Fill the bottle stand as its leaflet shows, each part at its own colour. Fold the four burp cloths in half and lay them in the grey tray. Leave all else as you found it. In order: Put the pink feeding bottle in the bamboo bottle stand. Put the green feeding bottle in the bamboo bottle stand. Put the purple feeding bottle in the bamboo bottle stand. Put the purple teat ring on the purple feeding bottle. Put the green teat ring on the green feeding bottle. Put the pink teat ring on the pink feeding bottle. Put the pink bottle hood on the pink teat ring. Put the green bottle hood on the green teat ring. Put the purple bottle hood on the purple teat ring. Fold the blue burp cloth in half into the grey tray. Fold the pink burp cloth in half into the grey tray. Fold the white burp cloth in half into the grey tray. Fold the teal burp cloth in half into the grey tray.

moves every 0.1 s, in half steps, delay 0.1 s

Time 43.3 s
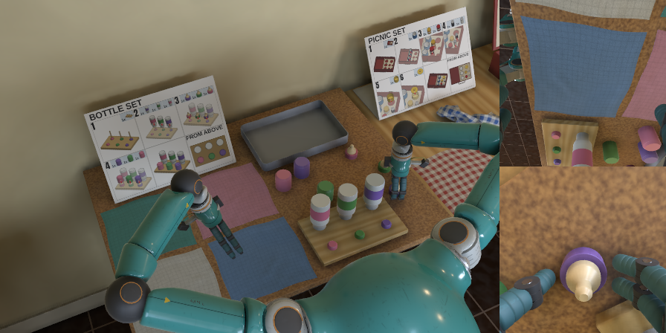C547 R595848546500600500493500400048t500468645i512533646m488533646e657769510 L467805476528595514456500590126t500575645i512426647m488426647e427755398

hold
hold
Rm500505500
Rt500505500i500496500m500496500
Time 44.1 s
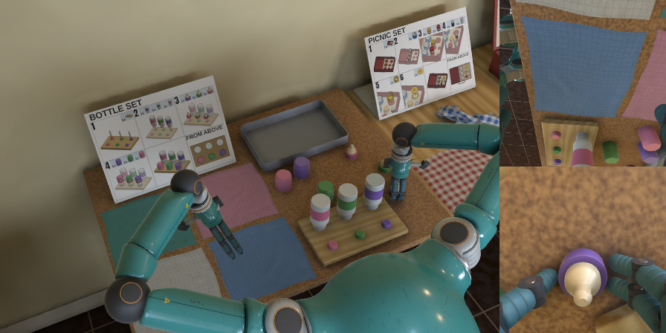C547 R595849546500600500493500400044t500469646i512531647m488529647e656769510 L466804476528595514456500590126t500575645i512426647m488426647e427755398

Rt500505500i500495500m500495500
Rt500505500i500495500m500495500
Rt500503500i500495500m500495500
Ri500499500m500499500
Rt500509497i500494498m500494498
Rt500517494i500489496m500489496
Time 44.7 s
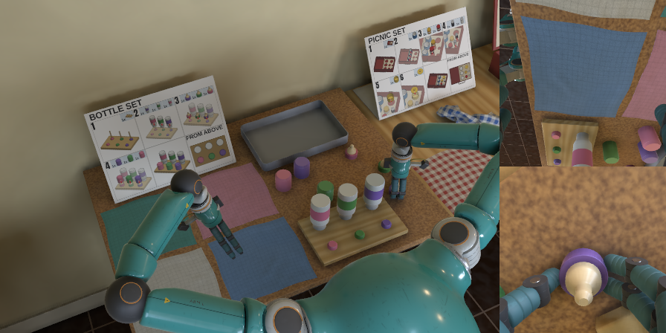C547 R595848546500600500493500400036t500472646i512526647m488524647e657769510 L466805476528595514456500590126t500575645i512426647m488426647e427755398

Rt500521492i500485495m500485495
hold
Ri500485496
hold
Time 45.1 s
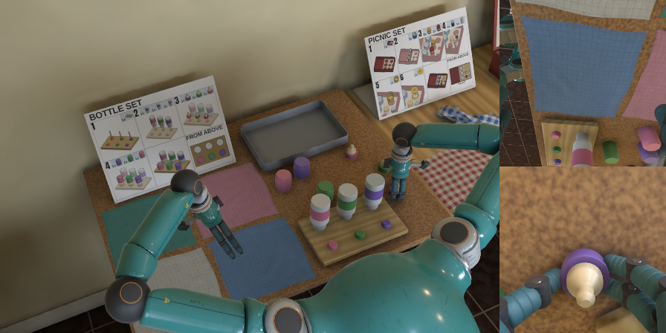C547 R595849546500600500493500400032t500475645i512526646m488523646e657769510 L466804476528595514456500590126t500575645i512426647m488426647e427755398

hold
R501480502
R501458502
R500438500
R502428495
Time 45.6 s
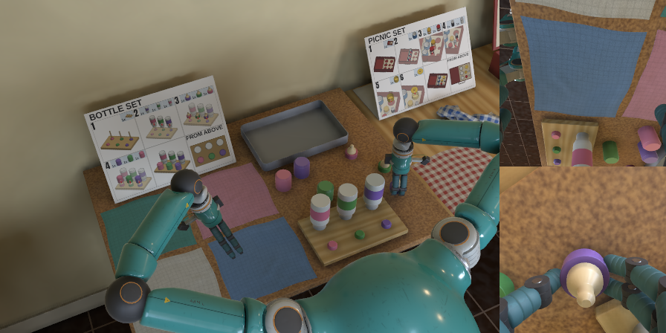C547 R595843546500600500493500400032t500475645i512526646m488523646e657768509 L466804476528595514456500590126t500575645i512426647m488426647e427755398

R510434477500504500500
R521448453500508500500
R528460436500512500500
R527470430500514500500
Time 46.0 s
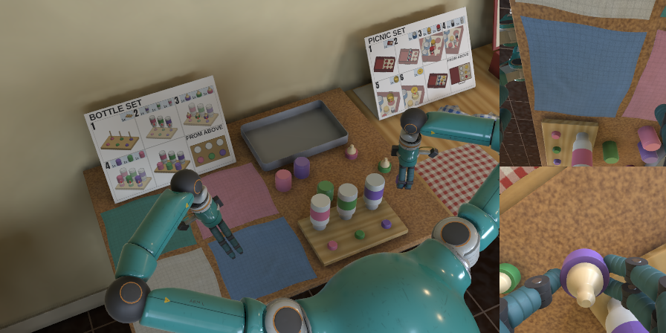C547 R598829539500600501489501401032t500475645i512526646m488523646e662765504 L466805476528595514456500590126t500575645i512426647m488426647e427755398

R512480435499520498500
R492488441497526499500
R481494447498530501500
R478496448500530500500
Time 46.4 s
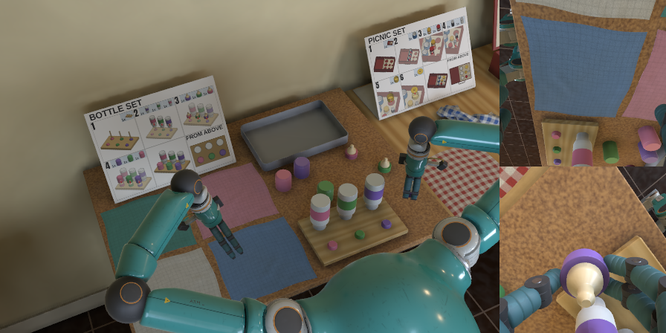C547 R599825525500600500473500404032t500475645i512526646m488523646e668764497 L466805476528595514456500590126t500575645i512426647m488426647e427755398

R468498451500528500500
R458500458500522500500
R451502467500514500500
R449504475498508501500e459492539
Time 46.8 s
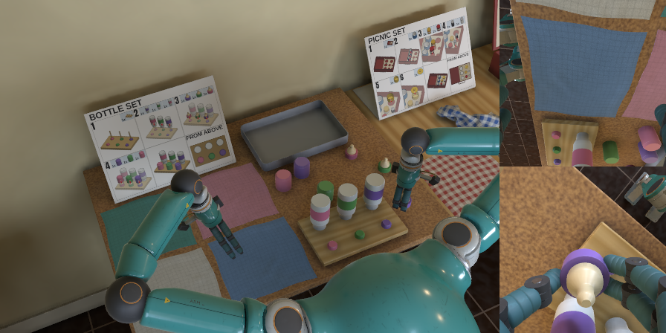C547 R591825515500600501455501411032t500475645i512526646m488523646e665763499 L467804476528595514456500590126t500575645i512426647m488426647e427755398

R453504479498506501500
R464504483500504500500
R479502490
hold
